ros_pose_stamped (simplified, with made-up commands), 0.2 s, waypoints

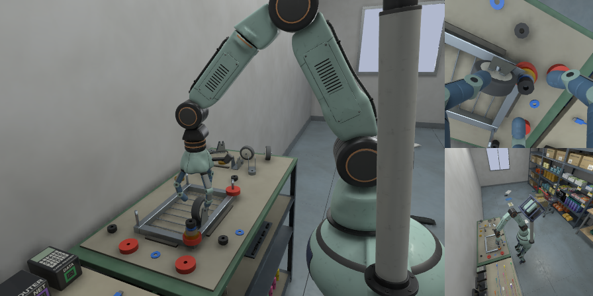R 400 56 176, 0 -1 -100, 10 99 -1, 71, tips 0 -43 147, 37 21 146, -38 22 146. Base. Camera 15 738 607, 38 -86 -34, -92 -39 -4
pose: {position: {x: 0.4001, y: 0.0556, z: 0.1761}, orientation: {x: -0.052, y: -0.999, z: 0.005, w: 0.002}}
gripper: {position: 0.0705}
thumb: {thumb_x: 0.0000, thumb_y: -0.0433, thumb_z: 0.1469}
index: {index_x: 0.0375, index_y: 0.0215, index_z: 0.1461}
middle: {middle_x: -0.0376, middle_y: 0.0215, middle_z: 0.1461}
base: {forward: 0.0000, left: 0.0000, turn_left: 0.000}

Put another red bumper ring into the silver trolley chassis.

pose: {position: {x: 0.3969, y: 0.1026, z: 0.1581}, orientation: {x: -0.095, y: -0.995, z: 0.001, w: 0.001}}
gripper: {position: 0.0714}
thumb: {thumb_x: 0.0000, thumb_y: -0.0441, thumb_z: 0.1460}
index: {index_x: 0.0377, index_y: 0.0217, index_z: 0.1461}
middle: {middle_x: -0.0380, middle_y: 0.0216, middle_z: 0.1461}
base: {forward: -0.0003, left: -0.0002, turn_left: 0.000}
